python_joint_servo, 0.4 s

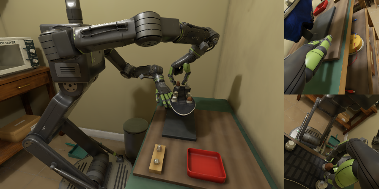R joints 100 6 -112 45 140 -106 -128, 499 -70 174, 1 -1 -100, -97 25 -1, 24, tips 14 28 124, 24 67 125, 6 66 125, -10 42 58, -22 40 53. L joints 30 30 -44 104 64 -62 -29, 431 38 -4, 5 -15 -99, -30 94 -16, 29, tips 56 -104 74, 26 -141 100, 5 -154 102, -18 -145 97, -40 -123 85. Torso joints 397. Base. Camera 364 -771 400, -5 92 -38, 100 5 -2
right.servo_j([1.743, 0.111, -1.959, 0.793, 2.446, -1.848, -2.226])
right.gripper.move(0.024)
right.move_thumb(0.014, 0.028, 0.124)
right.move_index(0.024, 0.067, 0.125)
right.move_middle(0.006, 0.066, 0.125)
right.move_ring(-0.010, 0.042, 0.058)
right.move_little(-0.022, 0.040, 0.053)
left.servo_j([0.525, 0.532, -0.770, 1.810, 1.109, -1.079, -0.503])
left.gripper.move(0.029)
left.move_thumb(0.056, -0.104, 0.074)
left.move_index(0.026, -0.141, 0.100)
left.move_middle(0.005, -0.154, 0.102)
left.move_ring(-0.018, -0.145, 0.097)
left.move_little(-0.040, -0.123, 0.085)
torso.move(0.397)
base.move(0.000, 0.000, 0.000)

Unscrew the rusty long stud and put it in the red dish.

right.servo_j([1.769, 0.478, -1.859, 1.277, 2.428, -1.242, -1.354])
right.gripper.move(0.025)
right.move_thumb(0.015, 0.027, 0.125)
right.move_middle(0.006, 0.067, 0.126)
right.move_ring(-0.010, 0.041, 0.064)
right.move_little(-0.021, 0.040, 0.057)
left.servo_j([0.545, 0.518, -0.799, 1.785, 1.078, -1.132, -0.474])
left.gripper.move(0.013)
left.move_index(0.026, -0.143, 0.097)
left.move_middle(0.004, -0.127, 0.122)
